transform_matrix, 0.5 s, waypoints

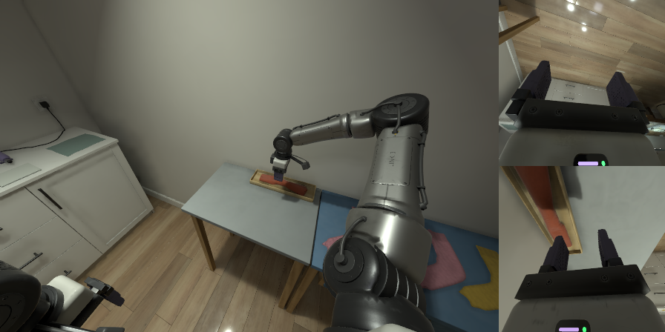R 235 -666 958, -1 -4 -100, 11 99 -4, 50. L 447 -37 1079, 0 0 -100, 0 100 0, 94. Base. Camera 187 -82 1446, 25 -75 -61, -95 -32 0
right matrix: -0.994 0.110 -0.009 0.235 0.110 0.993 -0.040 -0.666 0.005 -0.040 -0.999 0.958; gripper: 0.050
left matrix: -1.000 -0.001 0.000 0.447 -0.001 1.000 0.000 -0.037 0.000 0.000 -1.000 1.079; gripper: 0.094
base: 0.000 0.000 0.000

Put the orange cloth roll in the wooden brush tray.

done
